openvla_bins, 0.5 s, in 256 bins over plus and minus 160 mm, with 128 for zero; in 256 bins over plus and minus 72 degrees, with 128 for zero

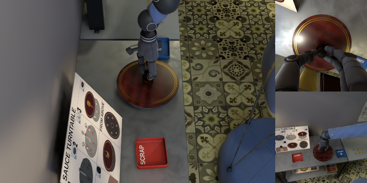R 41 -76 1778, 1 64 76, -29 -73 62, 19, tips 0 -22 176, 15 20 178, -15 20 177. Base. Camera 1422, -1 -64 -77

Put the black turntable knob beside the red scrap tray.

128 126 126 127 81 72 7 128 128 128 128 128 128 128 128 128 128 128 128
